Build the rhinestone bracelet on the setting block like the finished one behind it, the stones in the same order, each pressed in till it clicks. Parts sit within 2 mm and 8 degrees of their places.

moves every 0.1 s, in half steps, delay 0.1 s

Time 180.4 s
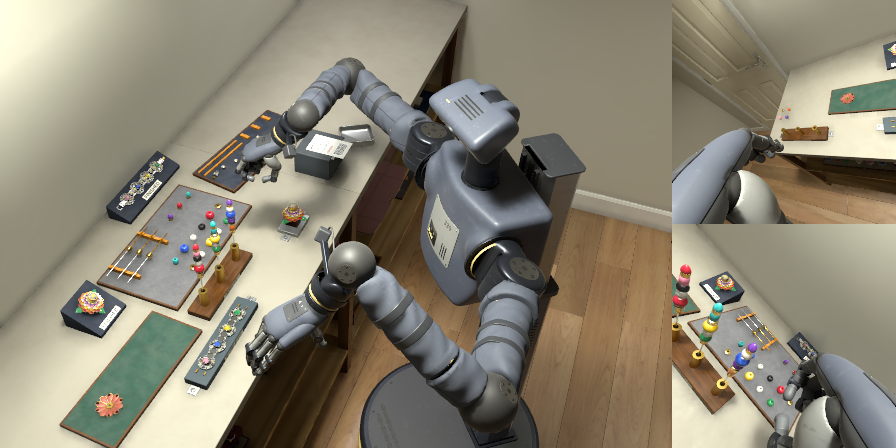C544 R455804601497600500400497507007t518531606i518562607m507544574r490540566l479539559e511775670 L482764444500600500596500528096t515512623i521394624m504394625r487393622l472396602e562762417

R469526600502492499500
R468532598500494500500
R468536598501494502500
R470540597501494502500
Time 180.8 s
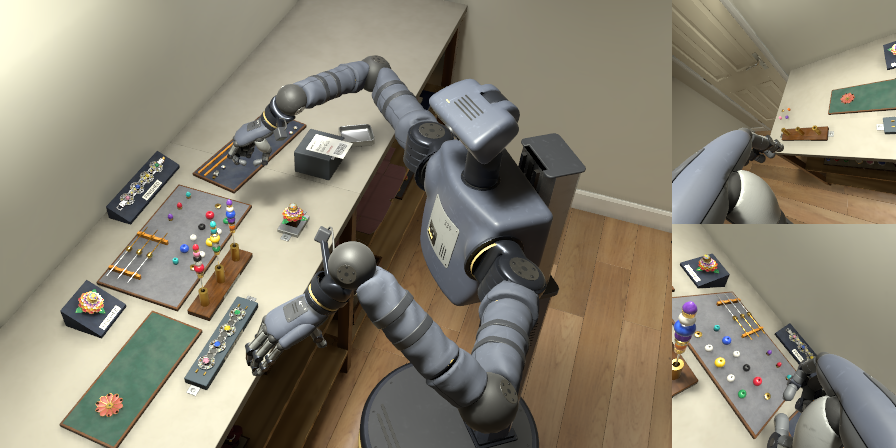C544 R448810623497600500400497502007t518531606i518562607m507544574r490540566l479539559e527778679 L482764444500600500596500528096t515512623i521394624m504394625r487393622l472396602e562762417

R471542596
R472544594500498500500
R471548592500496500500
R471550592
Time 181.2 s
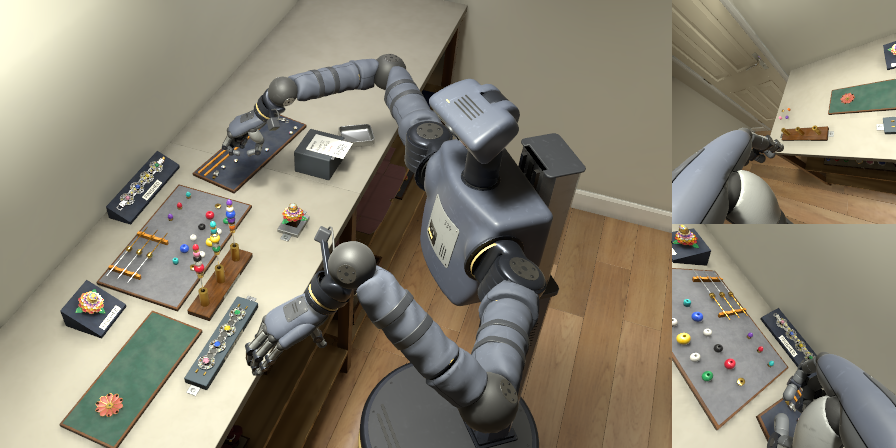C544 R441819644497600500400497498007t518531606i518562607m507544574r490540566l479539559e537779682 L482764444500600500596500528096t515512623i521394624m504394625r487393622l472396602e562762417

R473552591501498502500e510506502
R474554588
R473556587
R474560584500498500500
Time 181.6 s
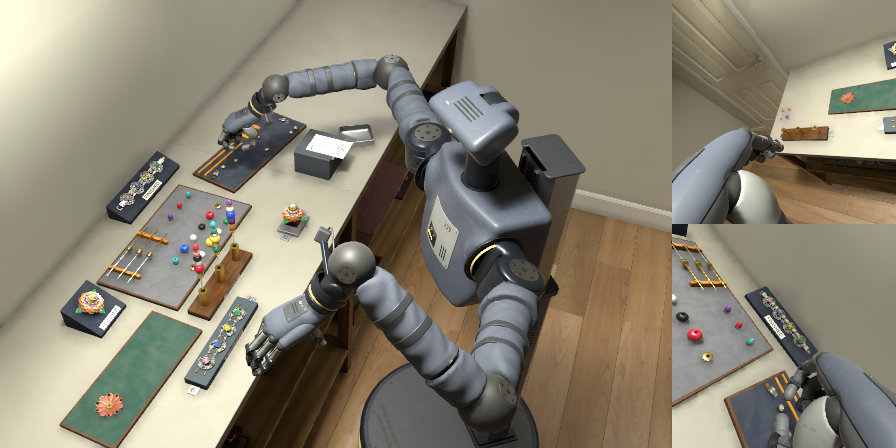C544 R435831664497600500400497497007t518531606i518562607m507544574r490540566l479539559e539780682 L482764444500600500596500528096t515512623i521394624m504394625r487393622l472396602e562762417

R479562575
R482560562501500502500
R488550539
R494536521
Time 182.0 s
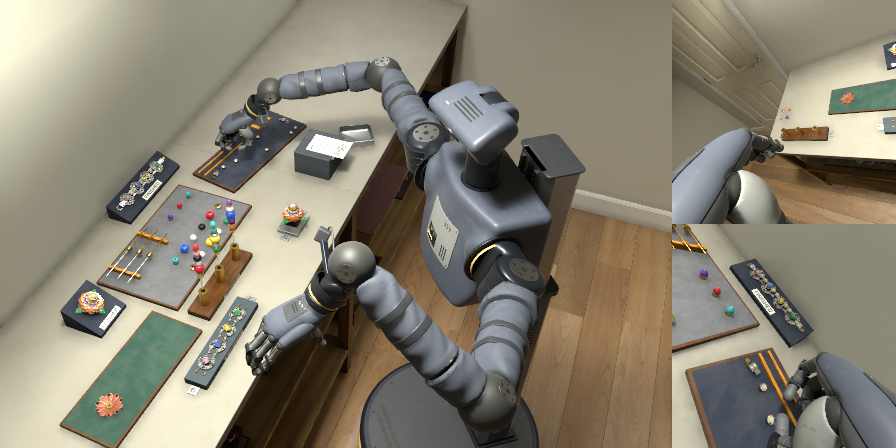C544 R430845679497600500400497496007t518531606i518562607m507544574r490540566l479539559e534781681 L482764444500600500596500528096t515512623i521394624m504394625r487393622l472396602e562762417

R497516508
R501504502
hold
hold
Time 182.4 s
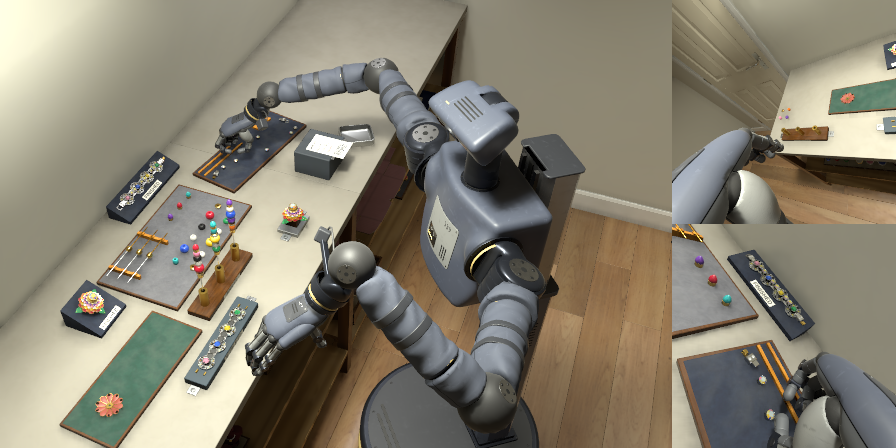C544 R430848680497600500400497496007t518531606i518562607m507544574r490540566l479539559e533781681 L482764444500600500596500528096t515512623i521394624m504394625r487393622l472396602e562762417

R500512500
R499522498
R499526498
R500524500
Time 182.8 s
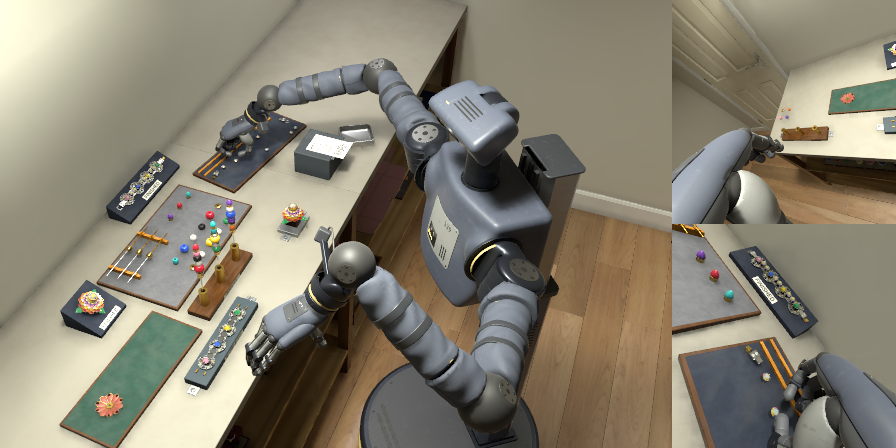C544 R430851680497600500400497496007t518531606i518562607m507544574r490540566l479539559e532781680 L482764444500600500596500528096t515512623i521394624m504394625r487393622l472396602e562762417

R500520500
R500514500
hold
hold
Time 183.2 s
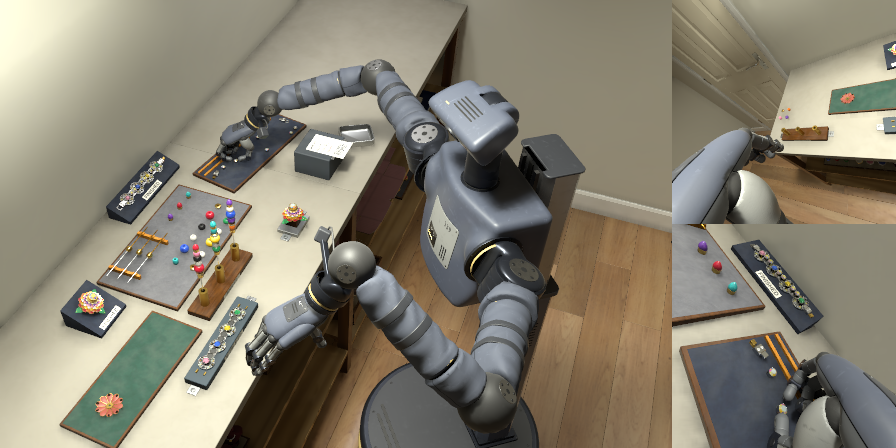C544 R430855681497600500400497496007t518531606i518562607m507544574r490540566l479539559e531782680 L482764444500600500596500528096t515512623i521394624m504394625r487393622l472396602e562762417

hold
Rt500505500i500496501
hold
Ri500495500
Ri501495500
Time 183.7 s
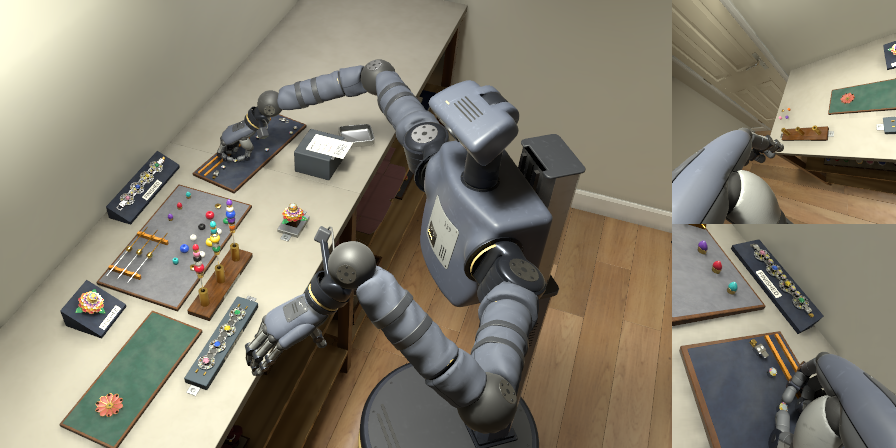C544 R430855680497600500400497496001t518535606i518559608m507544574r490540566l479539559e531782680 L482764444500600500596500528096t515512623i521394624m504394625r487393622l472396602e562762417

Rt500498499i500498499
Rt500501498i500497498m500500498r500500498l500501498
Ri500498498m500500497r500500497l501500497
Rt501503499i501497499m500500497r500500497l501500497
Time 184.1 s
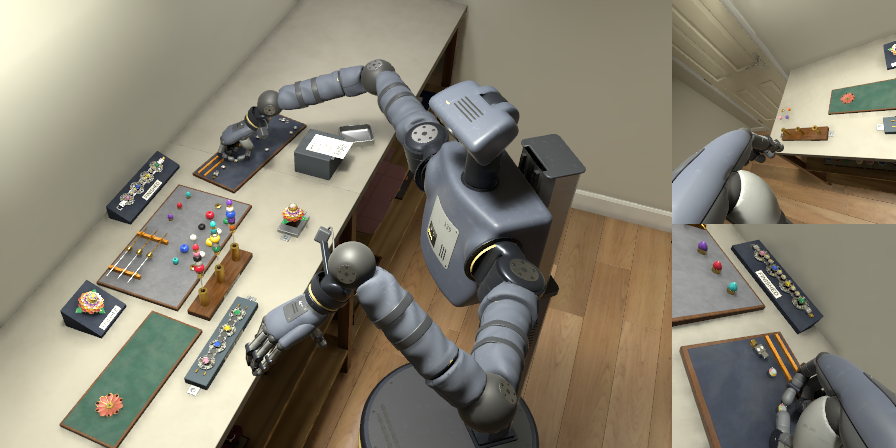C544 R430855680496600500400496496001t518534606i519557608m507544573r490540565l478539558e531782680 L482764444500600500596500528096t515512623i521394624m504394625r487393622l472396602e562762417

Ri501496499m500500497r500500497l501501498
Rt500503499m500500497r500500497l500500498
Rt500504499i500496498m500500497r500500497l500500498
R500500500m500500497r500500497l500500498
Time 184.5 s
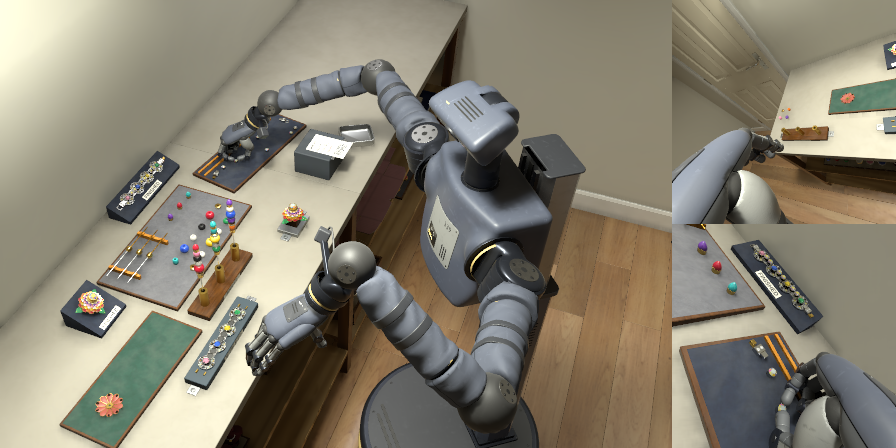C544 R430855681496600500400496496001t518534606i519556608m507544569r490540561l479540555e531782680 L482764444500600500596500528096t515512623i521394624m504394625r487393622l472396602e562762417

R500494500
R501484497m500500497r500501498l500501499
R501472493
R505458478
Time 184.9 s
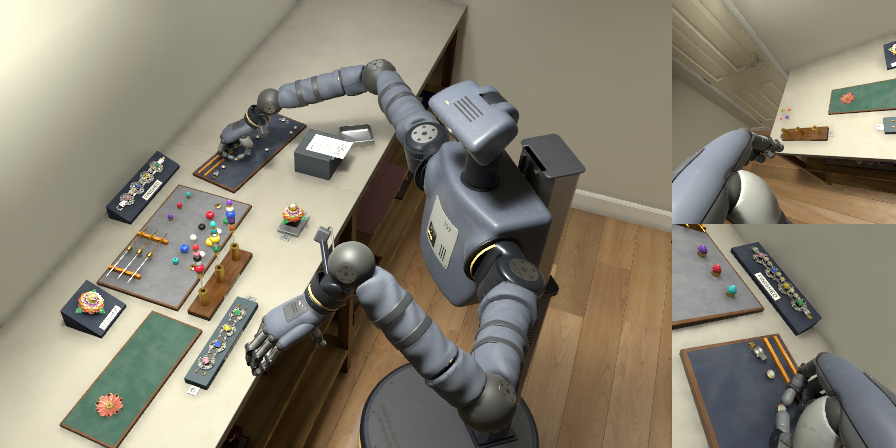C544 R430852680497600500400497496001t518534606i519556608m507544565r490541558l478540553e531782680 L482764444500600500596500528096t515512623i521394624m504394625r487393622l472396602e562762417

R509444460m500501500r500501499l500501499
R516436441
R520434426
R523438420
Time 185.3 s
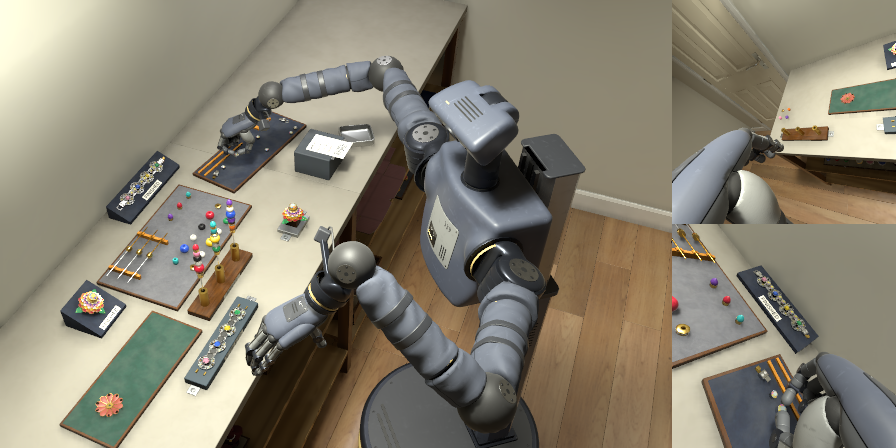C544 R432840670496600500400496496001t518534607i519556608m507545565r490542557l478541552e536780682 L482764444500600500596500528096t515512623i521394624m504394625r487393622l472396602e562762417

R524442417499502498500
R526444416
R528446415
R531446414500502500500
